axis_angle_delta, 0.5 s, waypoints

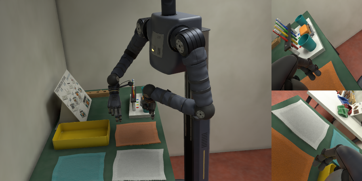R 312 -159 119, 0 2 -100, 34 94 2, 49, tips 15 15 124, 24 79 125, 6 79 125, -10 40 66, -22 39 60. L 129 -92 119, 0 -1 -100, 34 94 -1, 50, tips 15 -14 124, 24 -80 126, 6 -79 126, -10 -41 66, -21 -39 59. Base. Camera 745 1304 906, -33 -86 -38, -92 38 -7

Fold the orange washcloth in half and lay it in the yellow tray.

right position: 0.0 0.0 -7.0; gripper: 5.0; thumb: 0.0 0.0 0.0; index: 0.0 0.0 0.0; middle: 0.0 -0.1 0.0; ring: 0.0 0.0 0.0; little: 0.0 0.0 0.0
left position: 0.1 0.0 -7.0; rotation: -0.14 0.70 0.70 0.1; gripper: 5.0; thumb: 0.0 0.0 0.0; index: 0.0 0.0 0.0; middle: 0.0 0.0 0.0; ring: 0.0 0.0 -0.1; little: 0.0 0.0 0.0
base: 0.0 0.0 0.0
